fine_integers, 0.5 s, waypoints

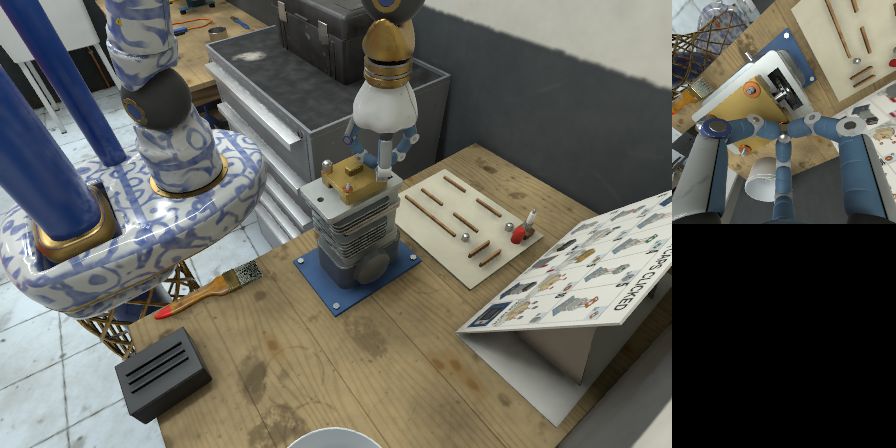R 292 -334 254, -1 1 -100, 41 -91 -1, 10, tips 0 -13 131, 13 5 131, -11 6 131. Base. Camera -11 -678 622, 36 58 -73, 82 -57 -4
29198,-33438,25427,-30582,-6607,114,998,0,-1273,13117,1274,519,13110,-1106,580,13148,0,0,0

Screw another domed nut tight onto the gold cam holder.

29199,-33416,25296,-29438,10652,115,0,0,-754,12778,459,314,12670,-391,124,12653,7,-5,-1
